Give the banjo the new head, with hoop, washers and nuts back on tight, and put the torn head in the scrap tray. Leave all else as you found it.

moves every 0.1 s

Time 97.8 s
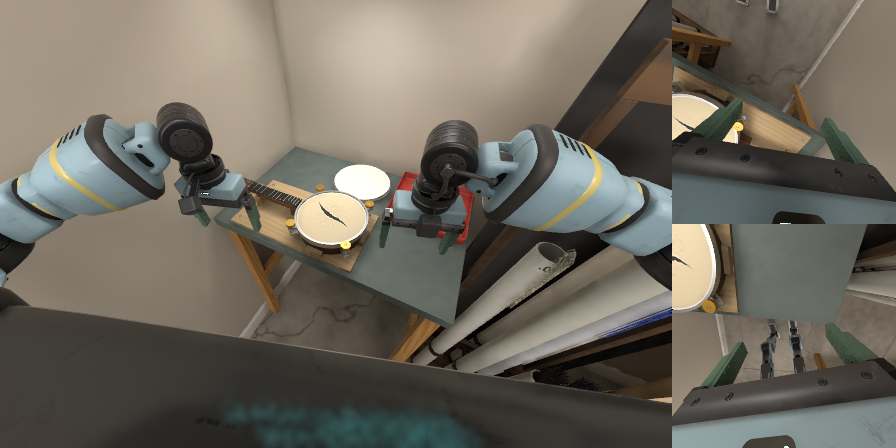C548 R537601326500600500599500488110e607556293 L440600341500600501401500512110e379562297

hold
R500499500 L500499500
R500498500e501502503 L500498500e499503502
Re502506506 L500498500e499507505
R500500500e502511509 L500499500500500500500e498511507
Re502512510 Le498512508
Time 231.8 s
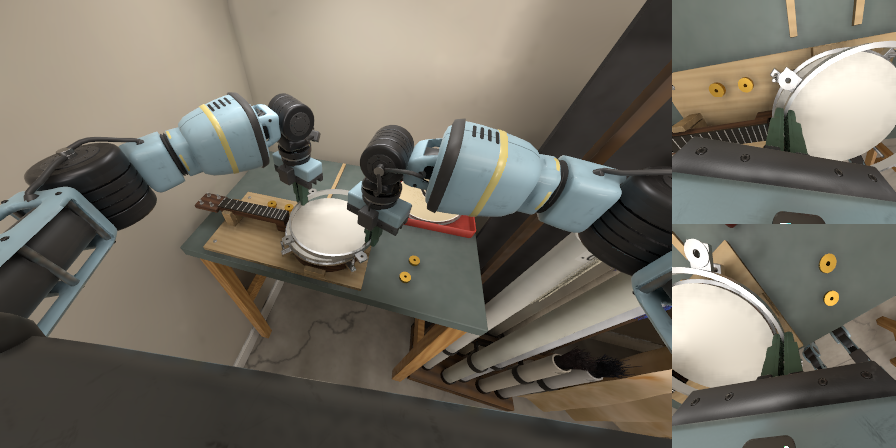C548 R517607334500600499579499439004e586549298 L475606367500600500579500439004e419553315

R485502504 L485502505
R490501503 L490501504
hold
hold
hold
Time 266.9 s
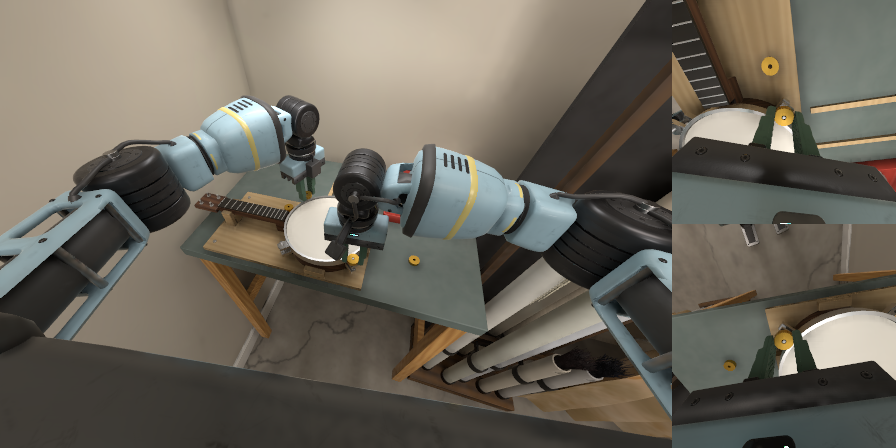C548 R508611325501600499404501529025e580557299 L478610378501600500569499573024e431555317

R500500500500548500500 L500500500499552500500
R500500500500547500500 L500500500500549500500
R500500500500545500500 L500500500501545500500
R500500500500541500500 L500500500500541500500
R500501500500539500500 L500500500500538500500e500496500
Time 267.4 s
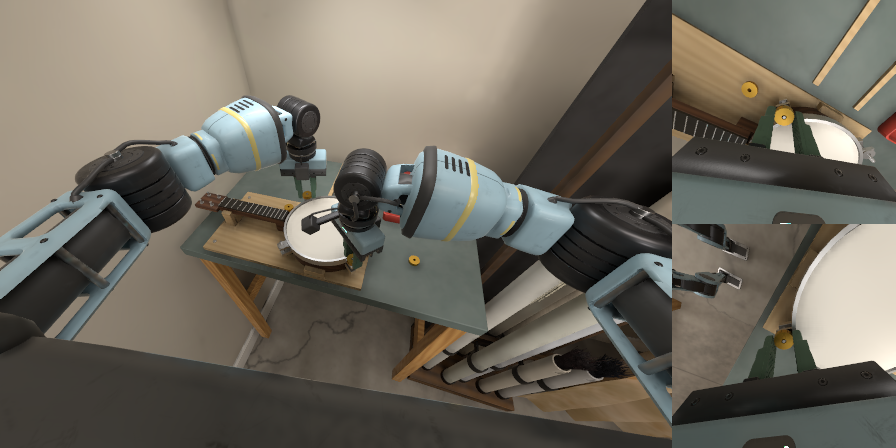C548 R508611324500600499456501590025e580560298 L478611378500600500600500496025e431555317

R500501501500536500500 L500500500500536500500
R500501501500531500500 L500500500500531499500
R499500501500519500500 L500500500499519500500
hold
L500500500500502500500
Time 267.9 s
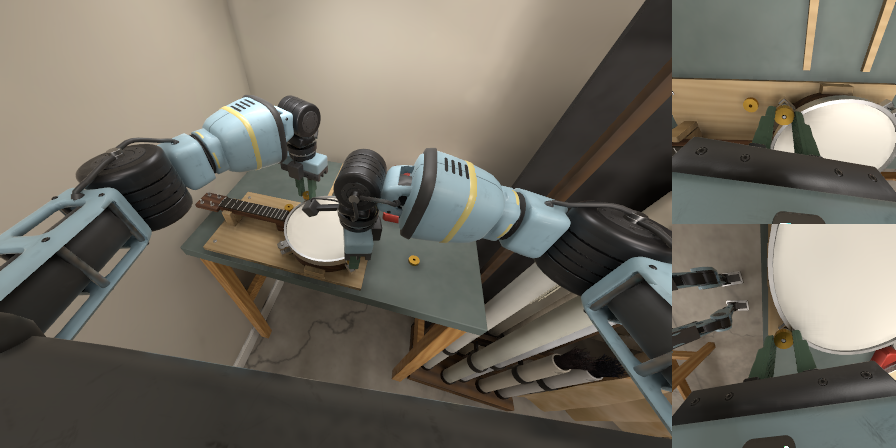C548 R508612325500600499497501600025e580561298 L477611378500600499589500455024e432554317

hold
hold
R500500501501497500510 L501500500500497500510
R500500501501490500507 L501500501500490500507
R500500500500471500500 L500500500500471500500
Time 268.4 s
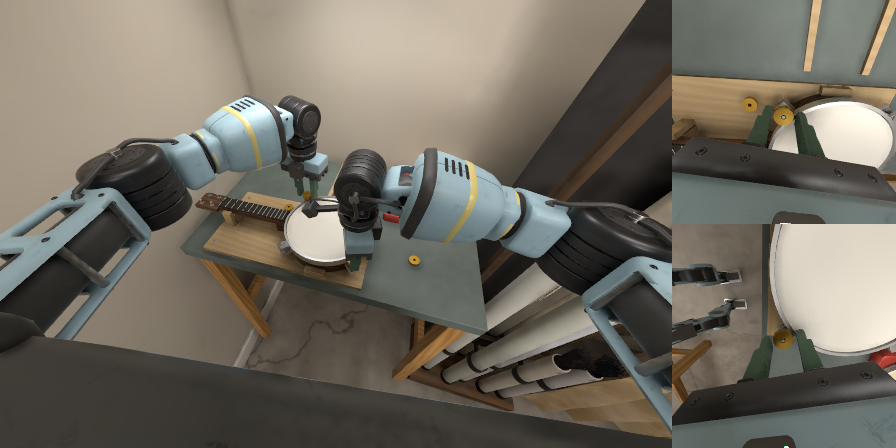C548 R508612325500600500491500600034e580561298 L478611378500600499592500461034e432554317

R499500500500454500500 L499500500500454500500
R499500500500448500500 L500500500501448500500e498499501
R500500500500452500469 L500500500501452501466
R500500500500470500500 L500500500500470500500
R500500500 L500500501500489500500
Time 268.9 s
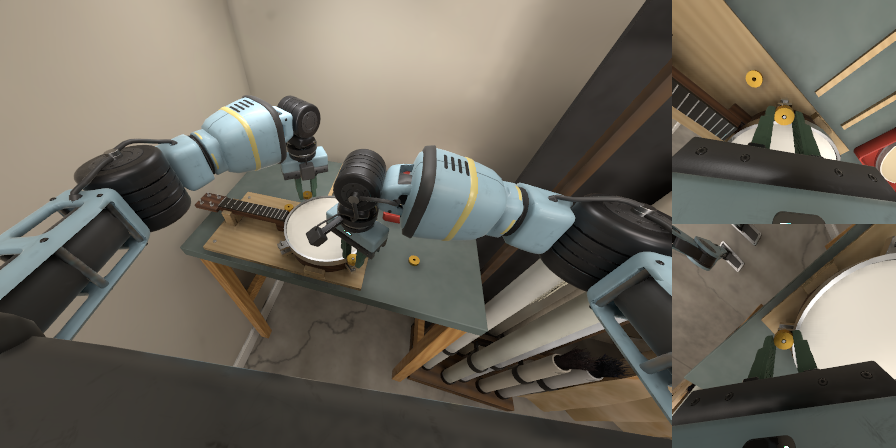C548 R508612325500600500425501566026e580559298 L478611378500600500594500535025e431554317

R500500500500498500500
R500500500500500500500 L500500500500501500500
R500500500500505500500 L500500500500506500500
R500500500500512500500 L500500500500512500500
R500500500500518500500 L500500500500517500500
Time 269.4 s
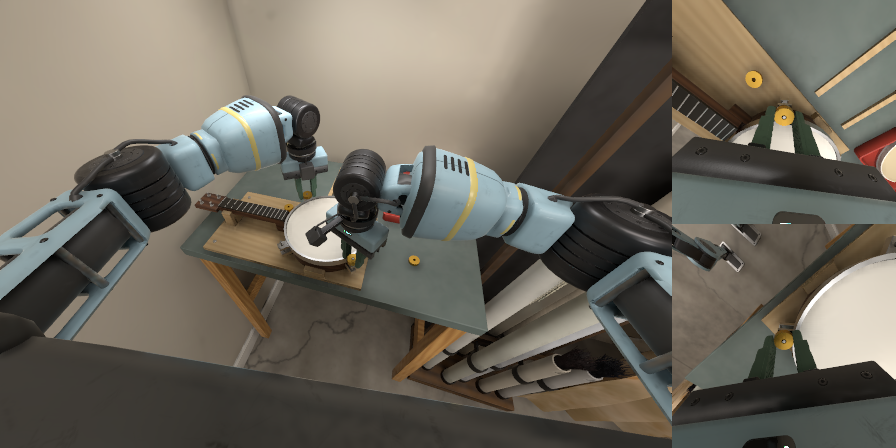C548 R508612325501600500425501566025e580559298 L478611378500600500594500534025e431554317

R500500500500521500500 L500500500500521500500
R500500500500522500500 L500500500500523500500
R500500500500523500500 L500500500500523500500
R500500500500524500500 L500500500500524500500
R500500500500524500500 L500500500500524500500
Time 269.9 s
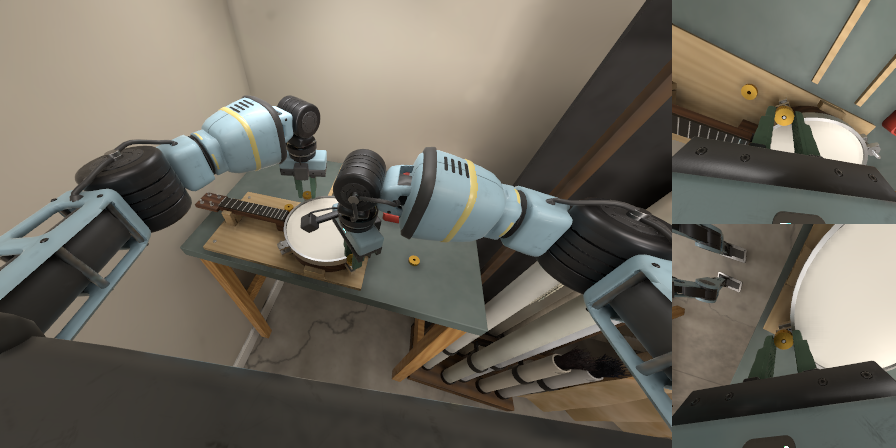C548 R508612325500600500460501592025e580560298 L478611378500600500600500492024e431555317

R500500500500524500500 L500500500499523500500
R500500500500522500500 L500500500499522500500
R500500501500519500500 L500500500500520500500e499496501
R500500501500515500500e501499500 L500500500500516500500
R499500501500509500500 L500500500500509500500
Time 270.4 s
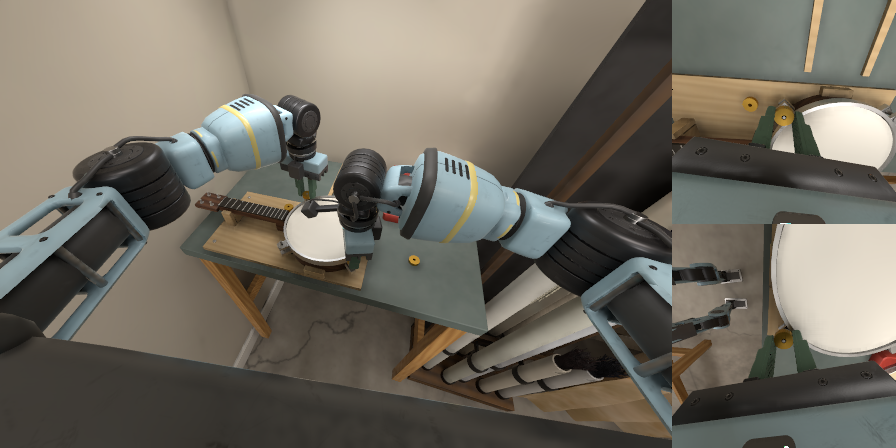C548 R508611324500600499493501600025e580561298 L477610378500600500591500459025e432553317

hold
hold
R500500501500500501516 L500500500500500500516
hold
hold
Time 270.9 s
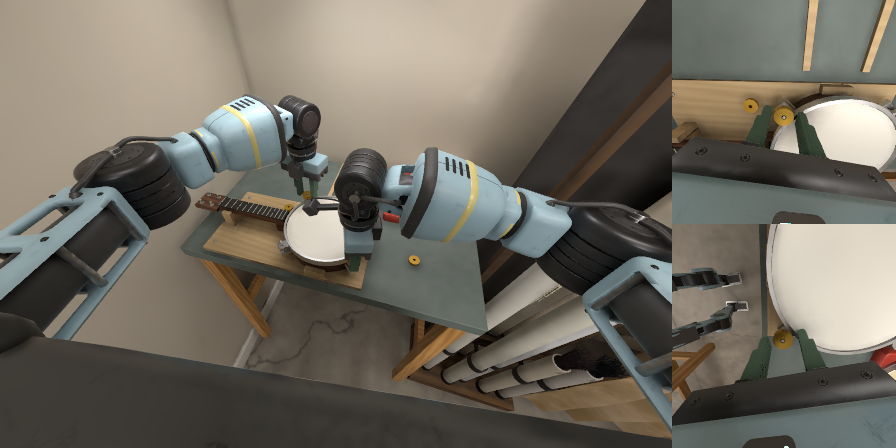C548 R508611325500600499498501600040e580561298 L478611378500600500589500454041e432553317

hold
R500499499 L500498500
R500492499 L500492500
R502486501500497500505e502488502 L499486500500497500504
R515489504501479500500e513479500 L494489501500479500500
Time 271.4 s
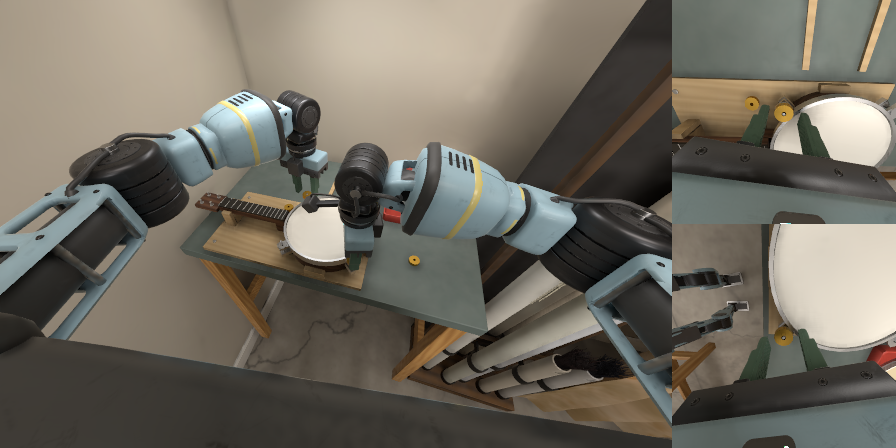C548 R508608325500600499496501600040e581558298 L477607378500600500590500456045e431552317

R530496507500459500500e525482495 L489495501500459500500
R538498510500452500500 L486498501500452500500
R540499510500452500500 L483499501500452500500
R541499509500452499500 L481499502500452500500
R541498510500453499500 L480501502500453501500
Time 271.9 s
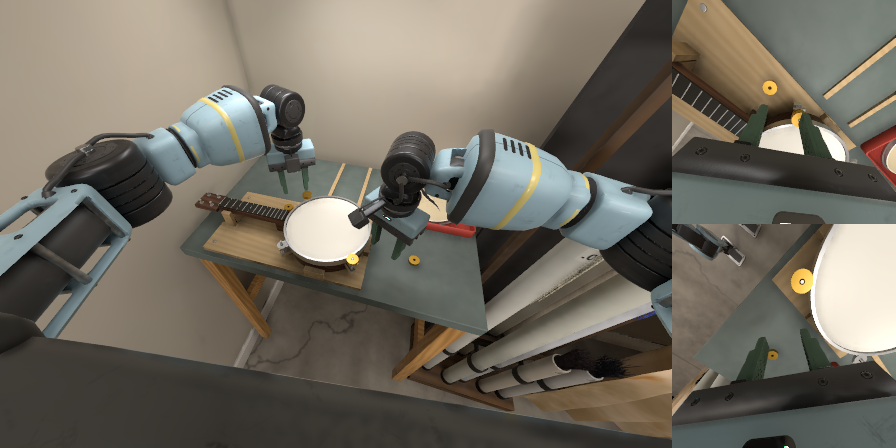C548 R525607329500600499429500571045e596553294 L470606379501600500596500529045e424552316

R541498510500453500500 L481504501500453501500e486501498
R539504510500452500500 L485510501500452500500e488503498
R535512509501451500500 L491515500500452500500e494507498
R528520507501450500500 L495518500500450501500e498510498
R516529504500447499500 L498516501500447501500e500509498
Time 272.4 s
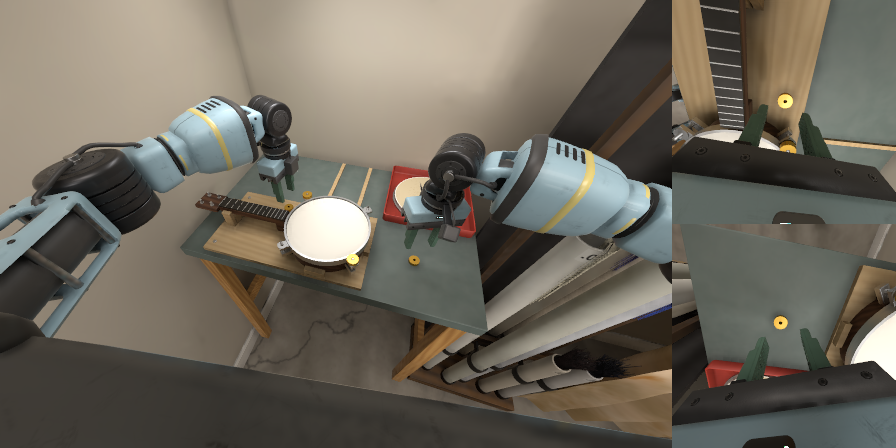C548 R546610335500600500401500488045e608553287 L463611379501600500536500593045e420555315

R505531501500451499500 L500513500500452500500e501508499
R499518500500471500500 L500506500500472500500
hold
hold
hold
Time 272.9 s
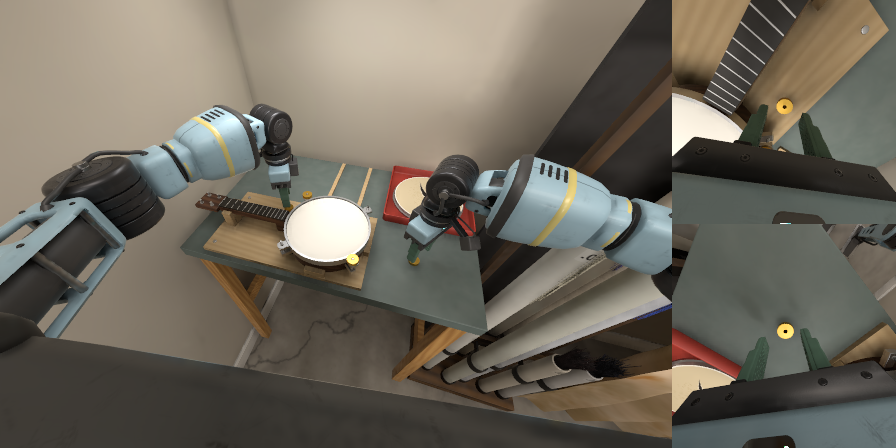C548 R548620335500600500422500438045e608557287 L462615379500600500482500598045e420558315

hold
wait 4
R499508501500476500500 L501509501501476501500
R498516501500455500500 L501518501501455501500
R498520500500466500500 L501521501500466500500
R499518500500487500500 L500517501500487500500
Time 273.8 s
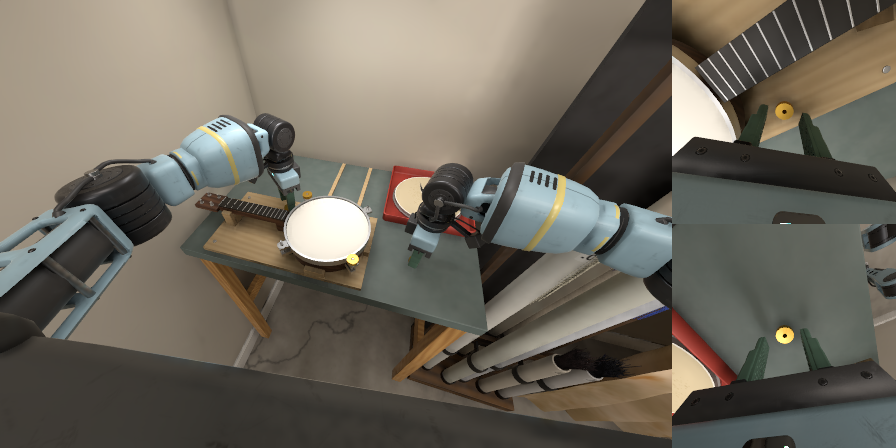C548 R547625335500600500454500411045e607559287 L462621380500600500443500582045e421561315

R500513499 L500512500
R500506500501500500472 L500507500500500500473
hold
R500501499
hold
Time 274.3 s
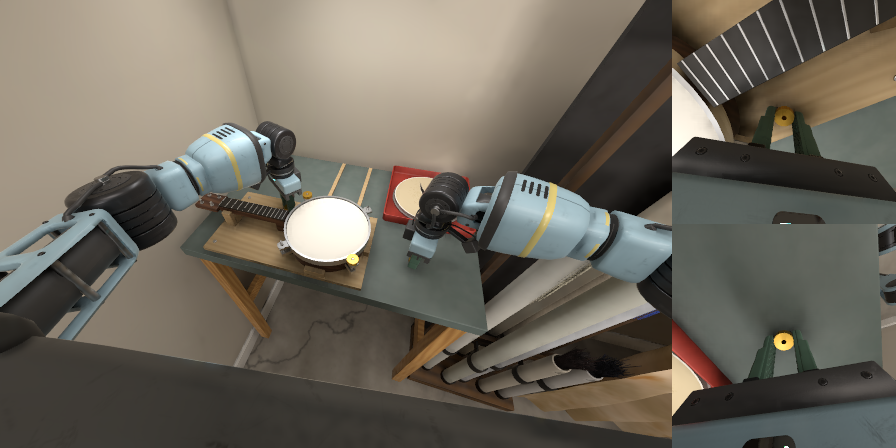C548 R547629335500600501457501410025e606560287 L463625380500600500441500581025e422563314

hold
hold
R500501500499500500490
L500500500500500500490
hold
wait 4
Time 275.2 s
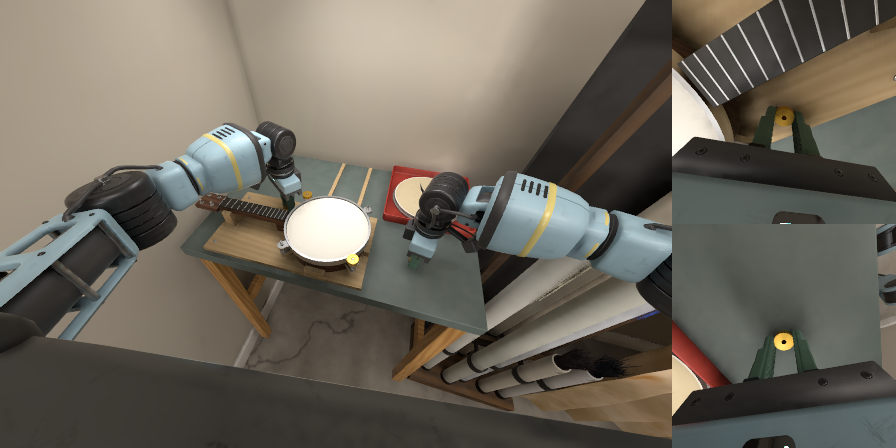C548 R547629335500600500457500410025e606560287 L463625380500600500441500581024e422563314

R500494500 L500493500
R500485500500497500500 L500485500500496500500
R500473501501478501500 L500475500500477500500e496486502
R500464500500458500500 L500469499500456500500e495484502
R499458501500452500500 L500464495500449501500e491484500
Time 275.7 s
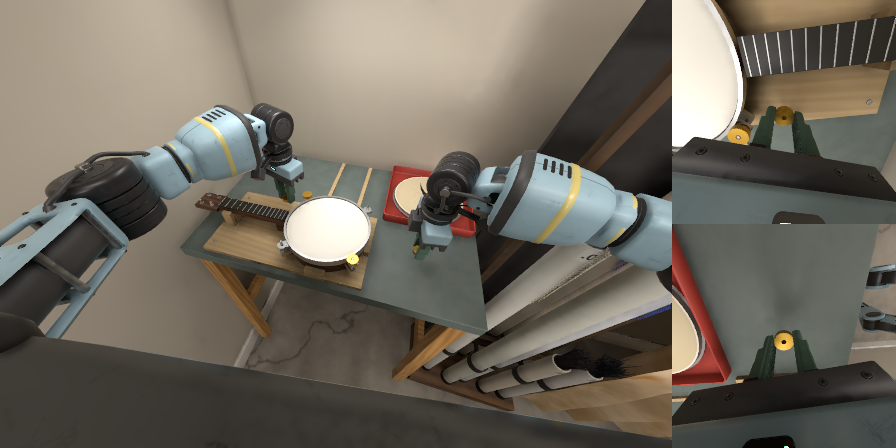C548 R547616335500600500497500400025e608555287 L463613379500600500412500548024e420558315

R497457503500453500500 L500465489500450501500
R490467511500456500500 L500475480500453500500
R481481521500459500500 L500488471500456500500
R477491526499460499500 L499498466499457500500
R475493529500460499500 L500499465499457500500e476505491
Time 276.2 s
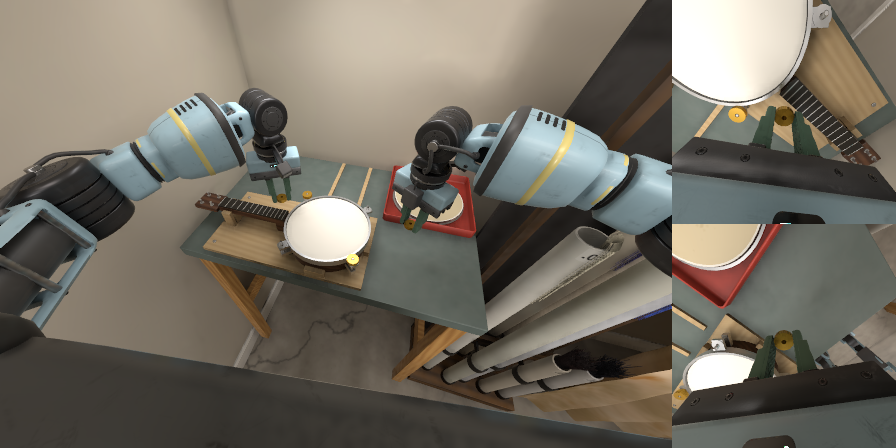C548 R539603344500600499570499428025e599547292 L463604365499600500406500466024e410557312

R475495530501460500500 L500499464500457500500
R475496530501459500500 L501499463500456500500
R474497530501458500500 L500500462499455500500
R473497531501458500500 L500499463499455500500e483505491
R475497528501459500500 L500499466500456500500e485504492
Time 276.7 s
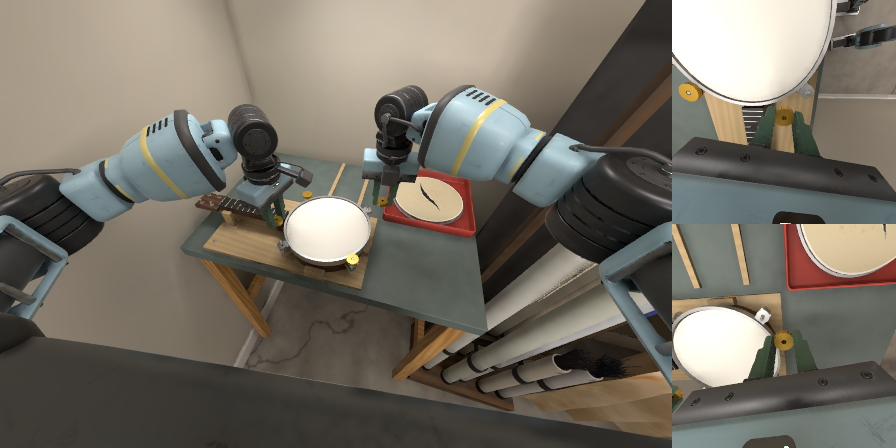C548 R524601361500600499600500497025e576546300 L463603345500600500462500408024e399560307

R478497525501460500500 L500499470500457500500e488505493
R483498521501466500500 L500500475499463500500e492505495
R491499512501481500500 L500500486499479500500
R498500504 L501500496
R501500501500499500500
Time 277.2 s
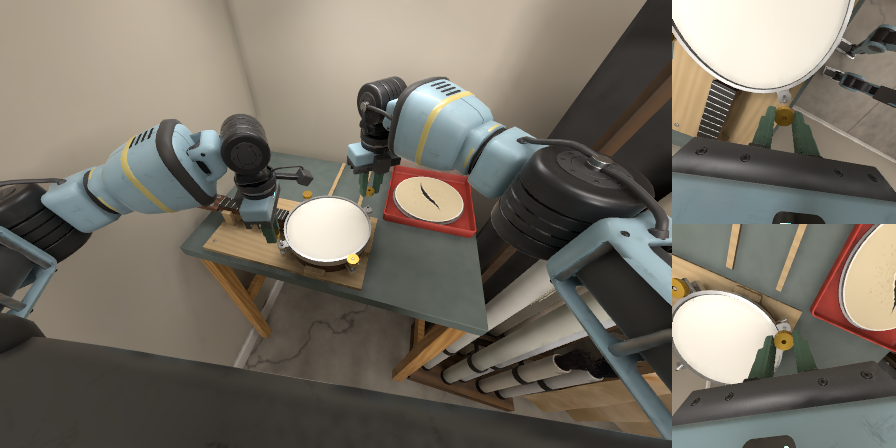C548 R518600368500600500593500536025e559545302 L464603337500600499503499400024e395562305

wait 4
L500500500
hold
hold
hold
R500501500
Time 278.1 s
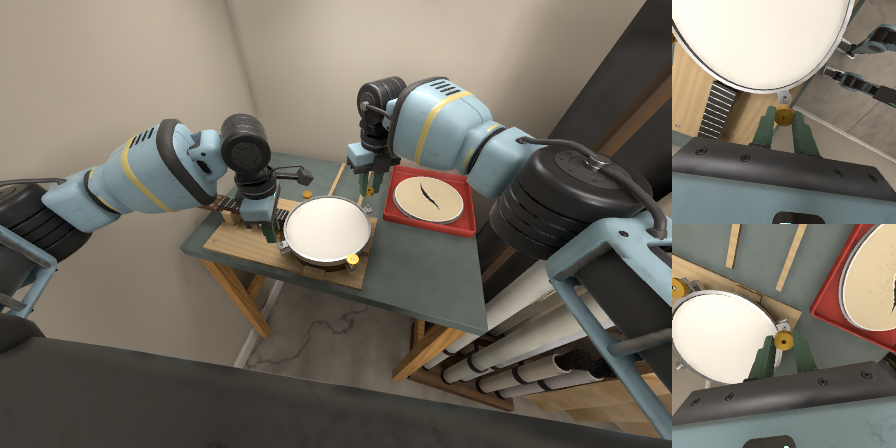C548 R518600368500600499593500536025e558545302 L464603337500600499503499400024e395562305

R500507499 L502503500
R500513497 L505506500501500501500
R501516496 L506508501
R501516496501500500500 L505507501
R501511497 L503506500
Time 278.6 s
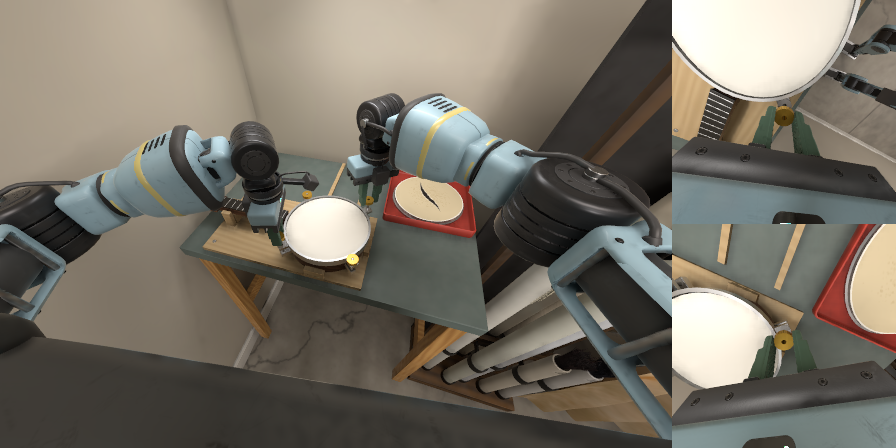C548 R519607366500600500593500536025e561549302 L466606337499600500503500400024e397563305

R500506499 L501504500
R500504500 L500504500
R500505500 L500504500
R500505500 L500505500
R500508500 L500506500
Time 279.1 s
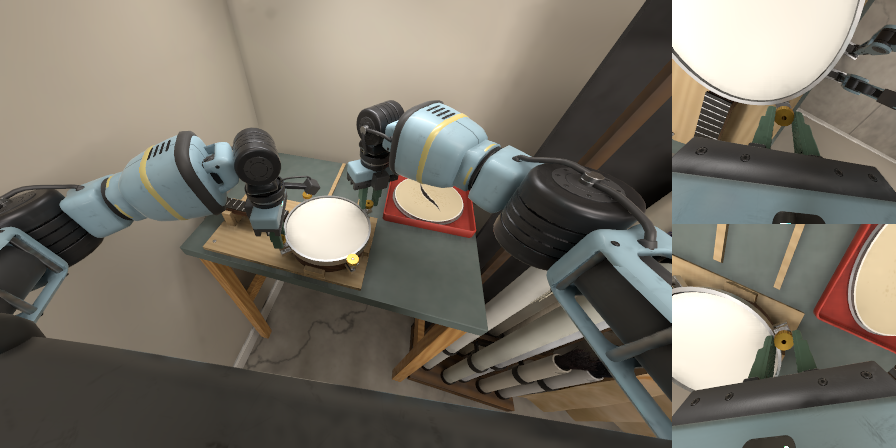C548 R519609366500600500593500536025e562550302 L466608337500600500503500400024e397564305

R500507501 L500507500
R500505501500504499500 L500506500500504500500
R500504501500524499500 L499503500500524500500
R500504501500546500500 L499503500500546500500
R500504501500556500500 L499503500499556500500e498494500
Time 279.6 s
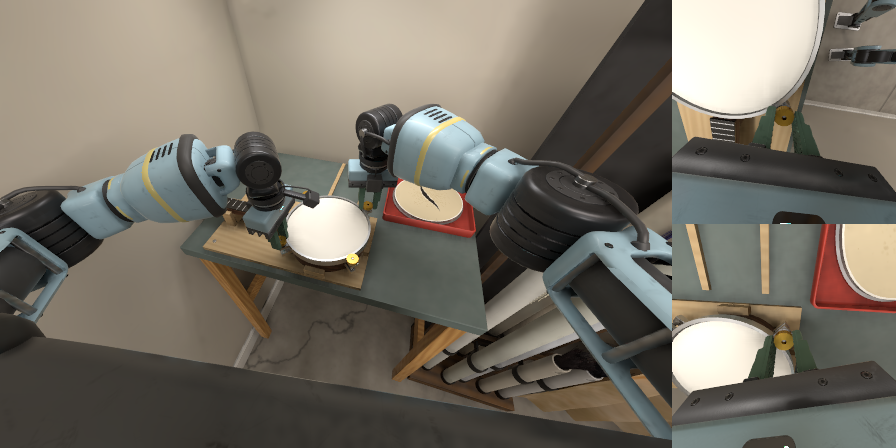C548 R518611366500600500600500491025e561551302 L466610338500600501459501409024e397565305

R500504501500558500500 L499503500499558500500
R500504501500559500500 L499503499499559500500
R500504501500559500500 L499503499499559500500e498494501
R500504501500559500500 L499503499499559500500
R500503501500559501500 L499503499499559500500
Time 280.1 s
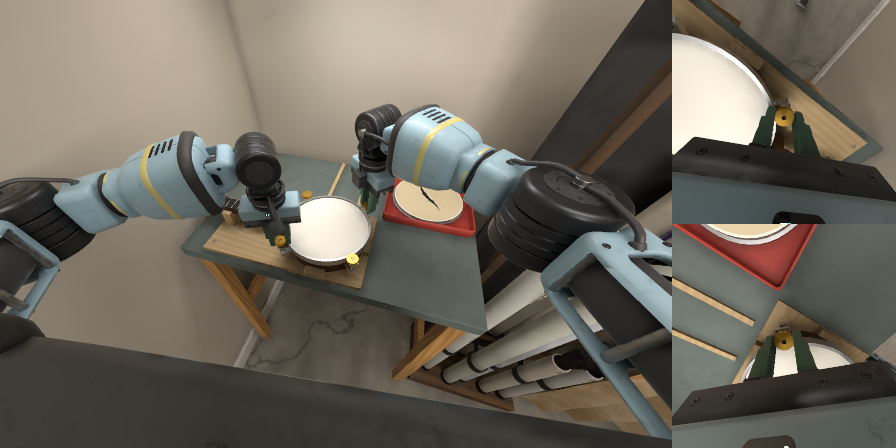C548 R518611366501600500548500412025e560551302 L466610338500600501401500484024e396561306

R500503500500559501500 L499503499499559500500
R500503500500559500500 L499503499499558500500
R500503500500559500500 L498503499499558500500e498495500
R500503500500559501500 L498503499499559500500
R500503500500559501500 L498503499499559500500
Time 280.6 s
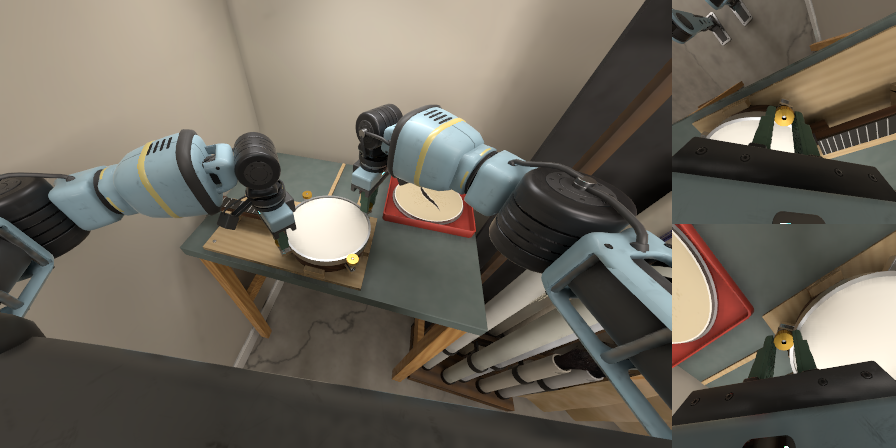C548 R518611366500600500435500424025e561552302 L466610337501600501450499586024e396559306

R500503500499559500500 L498503499499559500500
R500503500499559500500 L498503499499559501500e500495501
R500503500499559500500 L498503499499558501500
R500503500500559500500 L498503500499558500500
R500503500500559501500 L498502500499559500500
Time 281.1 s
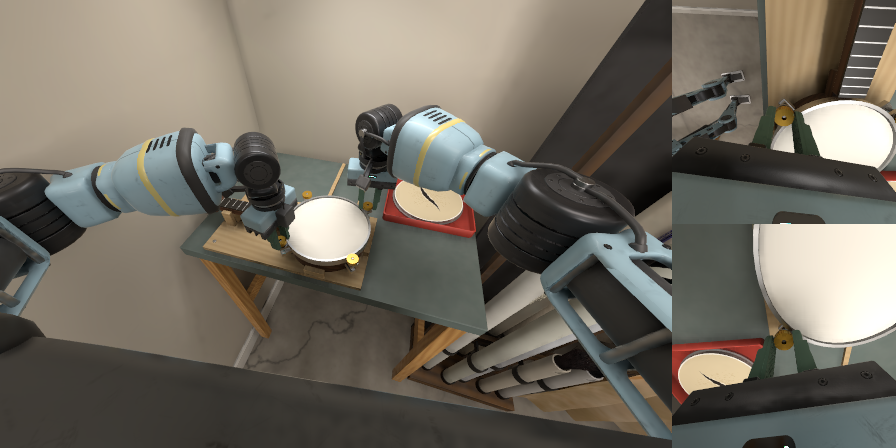C548 R519611366500600500403500523025e561552302 L466610337501600500554499584024e396557306

R500503500500559501500 L498502500499559501500e500495501
R500503500499559500500 L498502500499559501500
R500503500499559501500 L498502500499559501500
R500502500500559501500 L498502500500558501500e500496500
R500502500500559500500 L498502500500558500500
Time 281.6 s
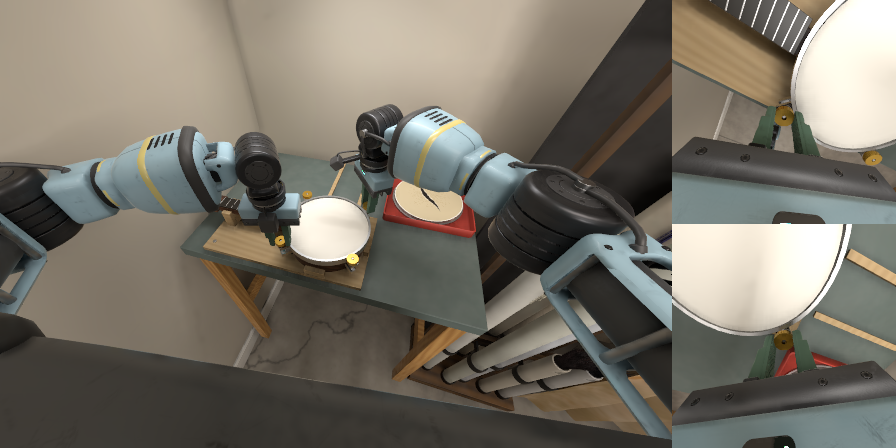C548 R519611366500600500476500597025e561553302 L466610337500600500600500491024e396556307

R500502500500559500500 L498502500499558500500
R500502501500559500500 L498502500500558500500
R500502501500555500500 L498502500500555500500e500495501
R500502501500534500500e501498500 L499502500499535500500
R500502501500513500500
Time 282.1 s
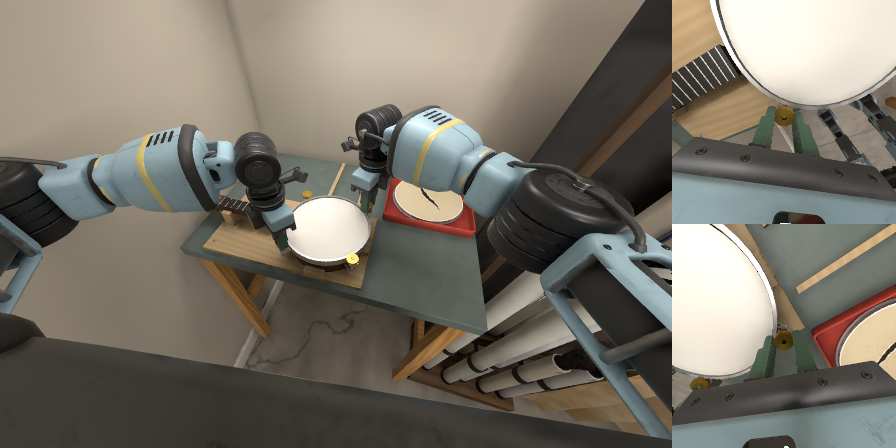C548 R519611366500600500557500582025e561552302 L466610337500600500559500419024e396553307

L499502500500502501500
hold
hold
R500502501500475500510 L499502500500476500510
R500502501500451500506 L499502500500451500507
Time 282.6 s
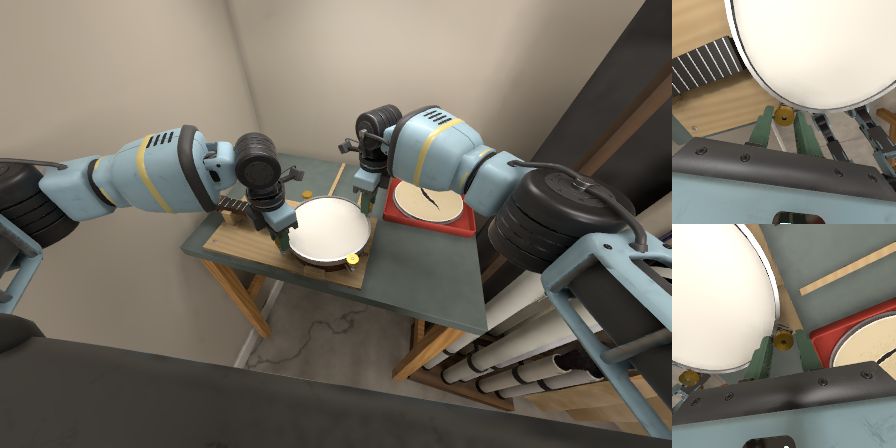C548 R519611366500600500536500593035e561552301 L466611337500600500576500435034e396554307

R500501500500442500500 L499501500500442501500
R500499500500441500500 L500499500500442501500e501501500
R500499500500441500500 L501499499500442500500
R499500500500442500500 L501499500500442500500
R499500500500442500500 L500500500500442501500e501502500
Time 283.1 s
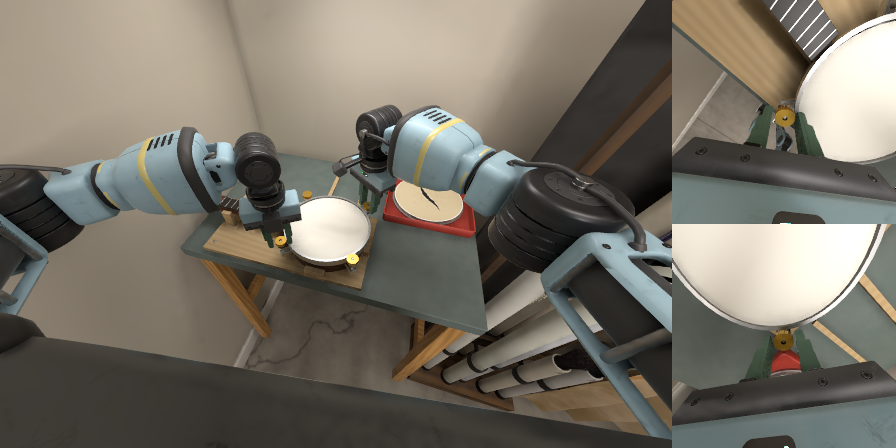C548 R519611366500600500433500575031e561552302 L466610337500600500592500538031e396556306

R499499500500442500500 L501500500500442501500
R500499500500441500500 L501500500500442500500
R501501499500441500500 L500500500500442500500e500502500
R500500500500442500500 L500499500500442501500
R500500500500442500500 L500500500500442501500
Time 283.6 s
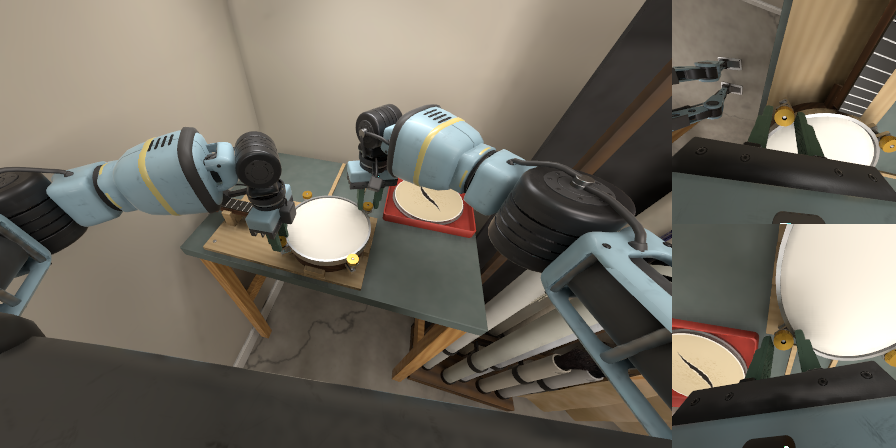C548 R518611366500600499403500474031e561551301 L466610337500600500509500600031e396557306

R500500500500441500500 L500500500500442500500
R501500500500441500500 L500501500500442500500e499502499
R500500500500442500500 L500500500500442501500
R500500500500442500500 L500500500500442501500
R500501500500442500500 L500501500500442500500
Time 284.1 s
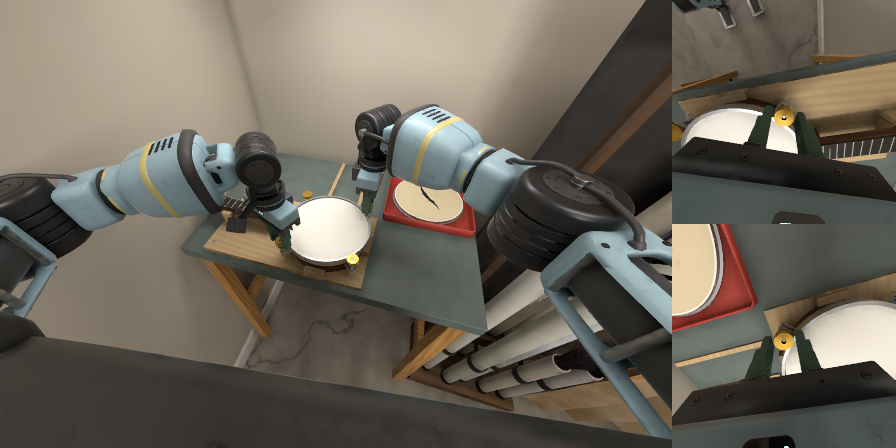C548 R519611366500600499479500402031e560551302 L466610337500600500415500553031e396559306

R500500501500441500500 L500500500500442500500e500503500
R500500500500441500500 L500500500500442501500
R500500500500442500500 L500500500500442501500
R500500500500442500500 L500500500501442500500
R500500500500442500500 L500500500501442500500e500503499
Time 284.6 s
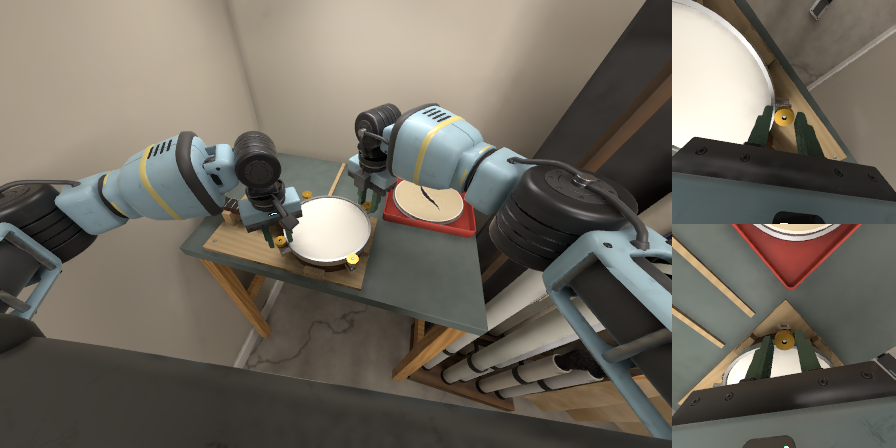C548 R518611366501600500578500437031e561551301 L466610337500600501414501449031e396562305

R500500500500441500500 L500501499500441501500
R500500500500441500500 L500500500500441501500
R500501500500442500500 L500500500500442500500e501504499
R500500500500450500489 L500500500500450500489
R500500500500490500500 L500500500500491500500
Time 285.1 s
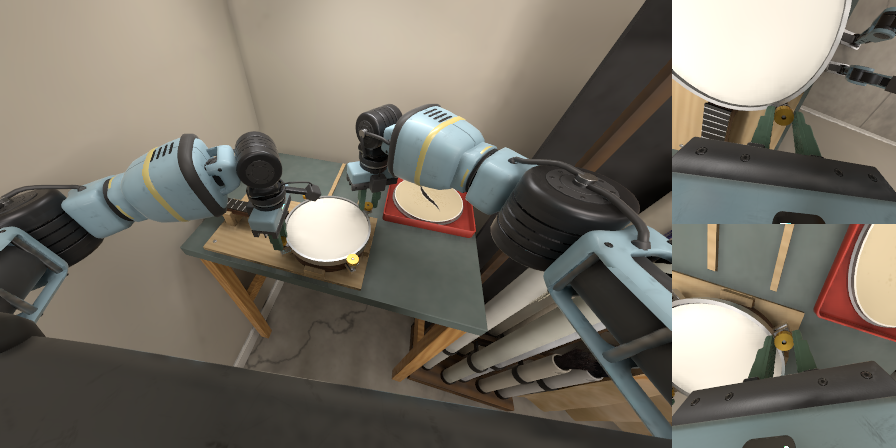C548 R519611366500600501596500528025e561551302 L466610337500600500492500400025e397564305

R500501500499534500500 L500501500500535500500
R500501500499555500500 L500501500500555500500e498494501
R500501499500558500495 L500501500500558499494
R499501499500558500500 L500501499500558499500
R499501500500558500500 L500501499500558500500
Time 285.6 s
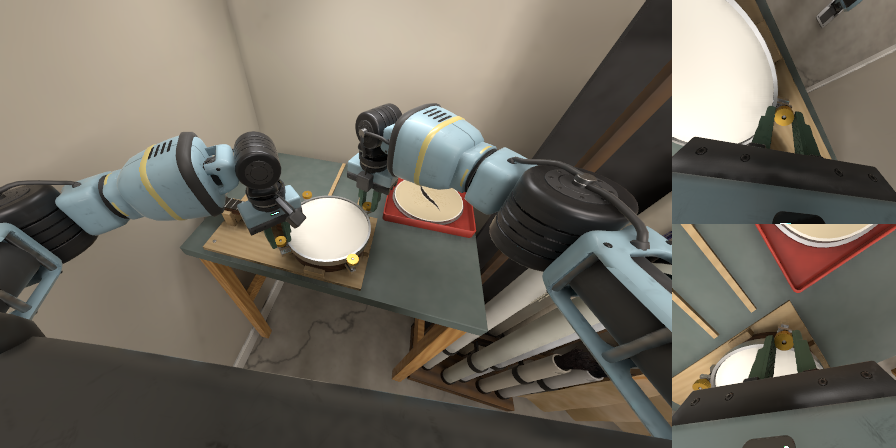C548 R519611366500600500582500442025e561551302 L466610337500600501417501444025e396562305

R499501500500559500500 L500501499499559500500e499494501
R499501500500559501500 L500501499499559500500
R499501500500558501500 L500501499499559500500
R499501500500558500500 L500501499499558500500
R498501500500559500500 L500501499499558499500e499494501
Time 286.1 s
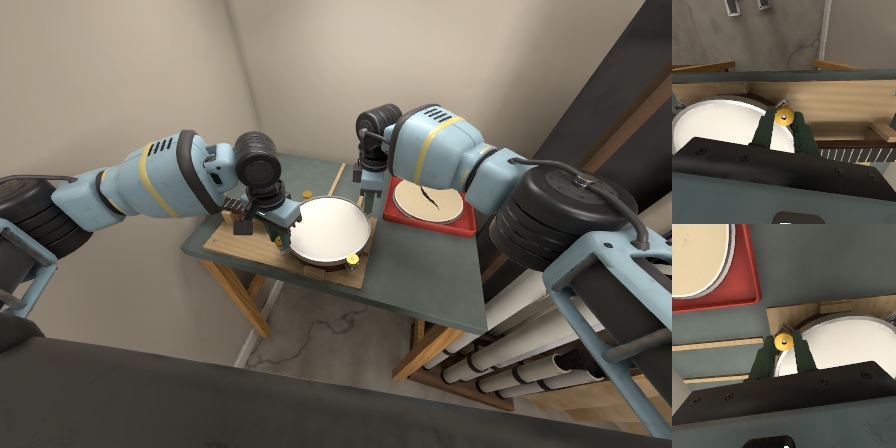C548 R519611366500600500475500403025e561551302 L466610337500600501419500558025e396560306

R498501501500559500500 L500501499499559499500
R499501501500558501500 L500501499499559500500
R499501501501558501500 L500501499499558500500
R499501501501559500500 L500501499499558500500e500495500
R499501501500559500500 L500501499499559499500
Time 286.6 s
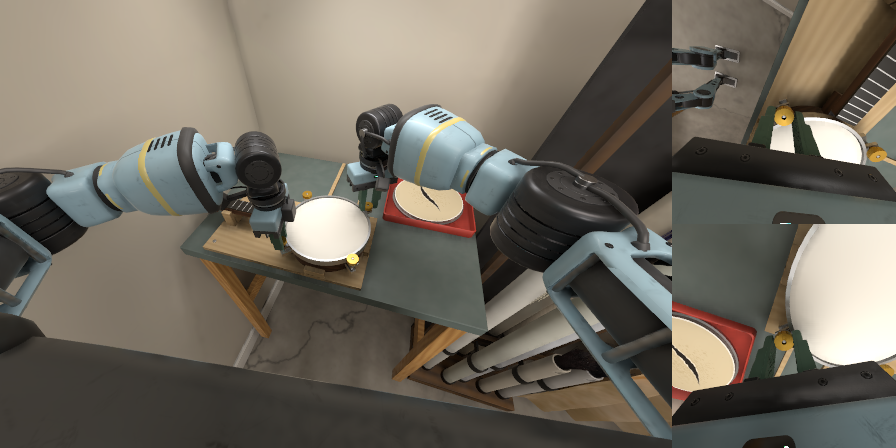C548 R519611366500600499402500479025e561551302 L466610337500600500515500599025e396558306

R499501502500558500500 L500501499499559499500
R499501502500558500500 L500501499499558500500
R500501502501559500500 L500501499499558500500e500496501
R500501502501559500500 L500501499499559500500
R500501502500558500500 L500501499499559500500
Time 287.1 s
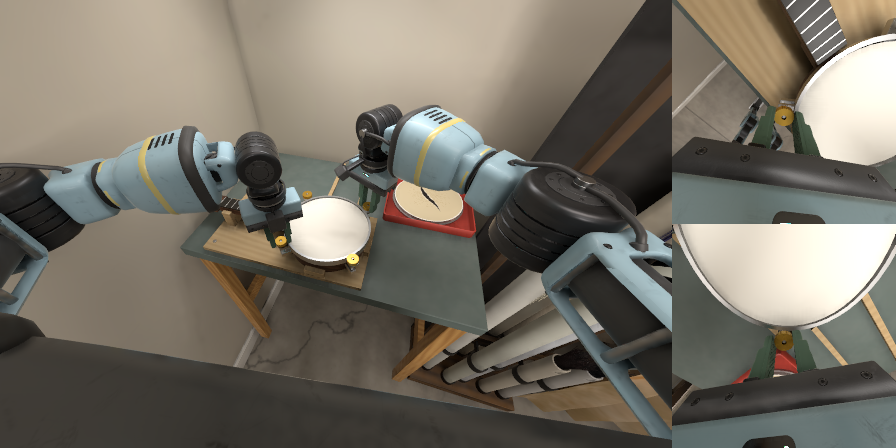C548 R518611366500600500429500570025e561552302 L466610337500600500591500541025e396556307

R500501501500558500500 L500501499499559500500
R500501501501559500500 L500501500499558500500e500495501
R500501501500559500500 L500501500499558500500
R501501501500558500500 L500501500500559500500
R501501501500554500500 L500501500500555499500
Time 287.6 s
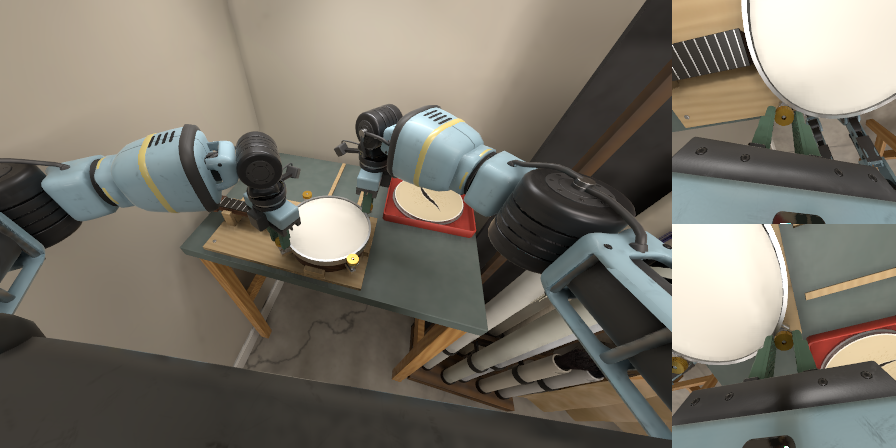C548 R518611366500600500539500592025e561552301 L466610337499600500571501430025e396554307

R501501500500534500500 L500501500499534499500
R500501500500513500500 L500501500499512500500
hold
hold
R500501500500475500510 L500501500500475500510e499498500
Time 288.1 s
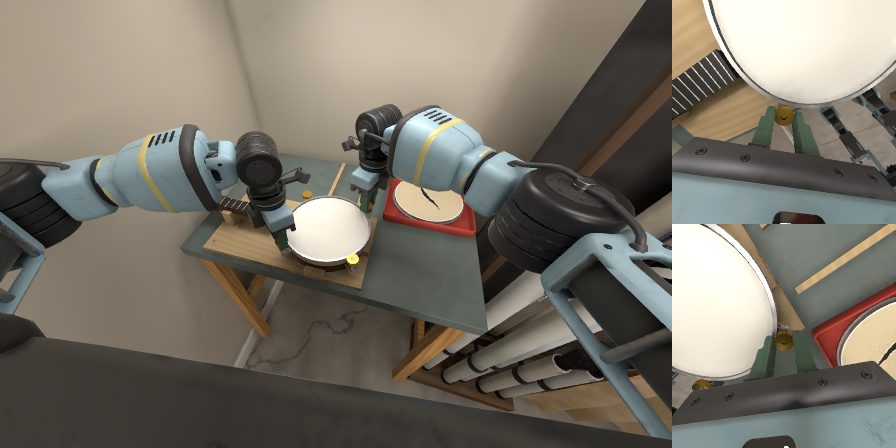C548 R518611366500600500554500584025e561552301 L466610337499600500559500419027e396554307

R500501500500451500507 L500501500500451500506
R501501500500442500500 L500500500500442500500
R500499500500441500500 L500499500500441501500
R499500500500441500500 L500500500500441501500e501501500
R499500500501441500500 L500500500501442501500
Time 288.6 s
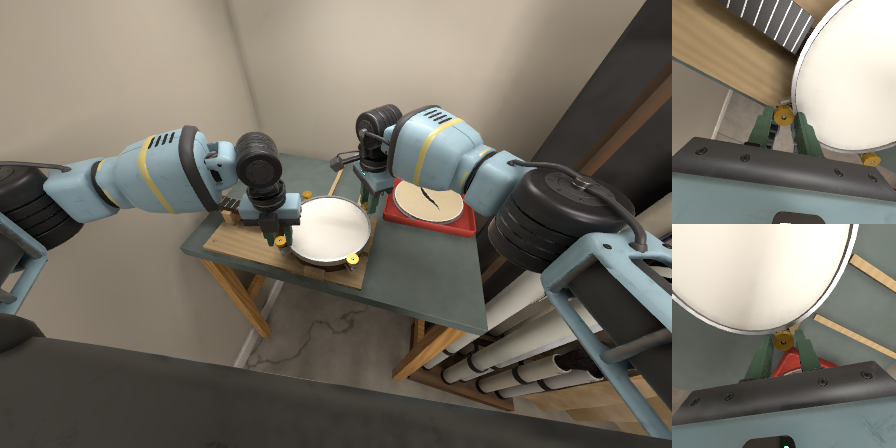C548 R518611366500600500461500592032e561552301 L466610337500600499600500504031e396555307

R500500500501442500500 L500500500501442501500
R501500500500442500500 L500501500500441500500
R500500500500441500500 L500500500500441500500e499502499
R499500500500441500500 L500500500500442501500
R500500500500442500500 L500499500500442501500
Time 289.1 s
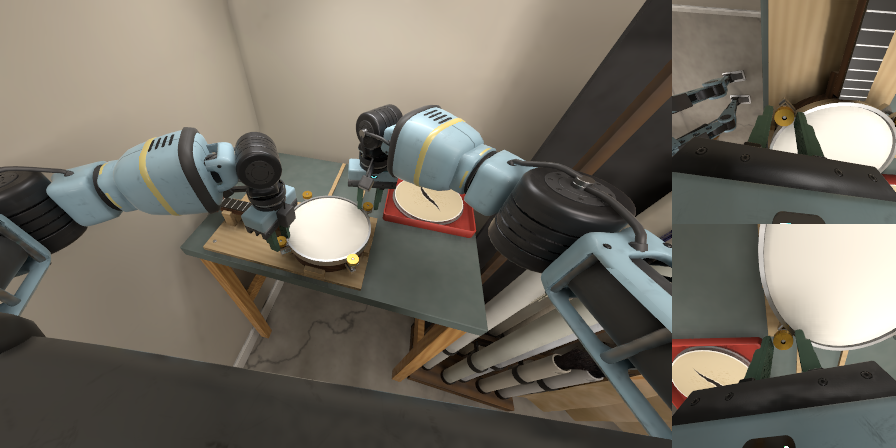C548 R518611366500600500400499495032e561552301 L466610337500600500532500595031e396557306

R500501500500442500500 L500501500500441500500e499503499
R501500500501441500500 L500501500500441500500
R500500500501441500500 L500500500500442501500
R501500501500442499500 L500500500500442501500
R500500500500442499500 L500500500501442500500e500502500
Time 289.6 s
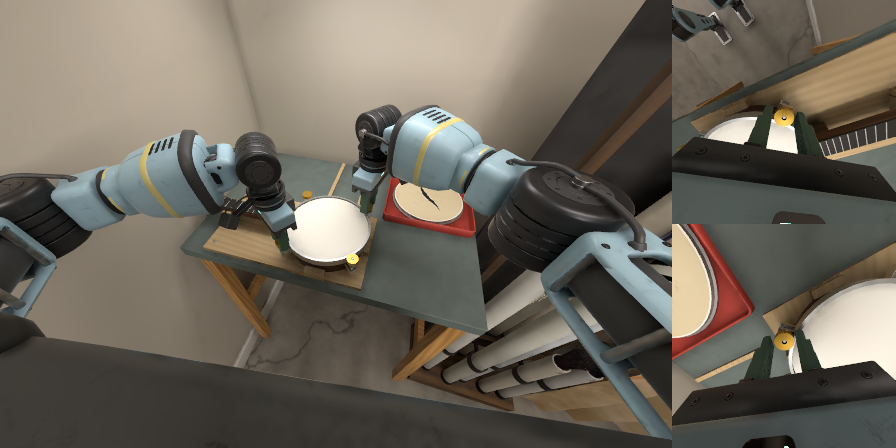C548 R518611366500600500459500409032e560551301 L466610337500600500430500571031e396559306

R499500500500442500500 L500500500500441500500
R500500500500442500500 L500500500500441500500
R500499500500441500500 L501500500500442501500
R500500500500441500500 L500500500500442501500e501502500
R500500500500442500500 L500500500500441500500
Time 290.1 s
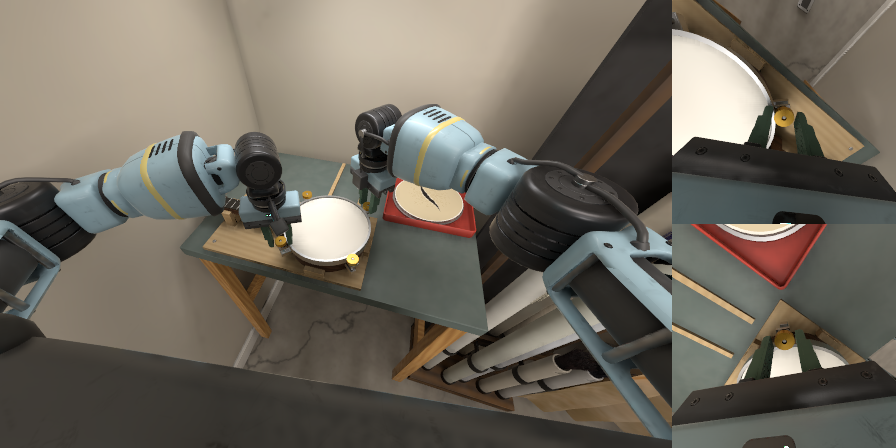C548 R518611366500600500554500416032e561551301 L466610337500600500402500480031e396561306

R500500500500442500500 L500500500501441500500
R500501500500442500500 L500501500500442501500
R500500500500441500500 L500500500500442500500e501503500
R500500500500441500500 L500500500500442500500
R500500500500450500489 L500500500500450501489
